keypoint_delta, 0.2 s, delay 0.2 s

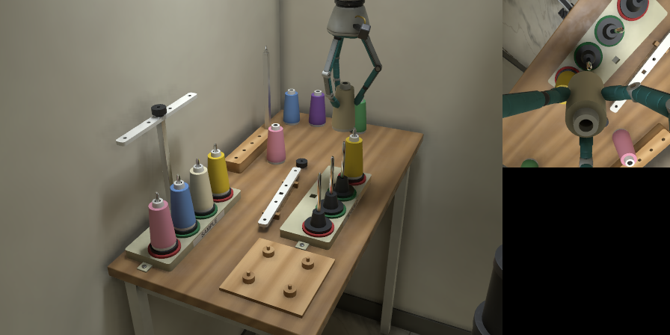R 184 468 1100, 0 100 0, -95 0 30, 38, tips 0 -25 199, 22 12 199, -22 13 199. Base. Camera 714, -2 50 87, 100 4 0

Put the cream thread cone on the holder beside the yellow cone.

R500513475485499504514500495t500507498i490495497m511493497 B500500500
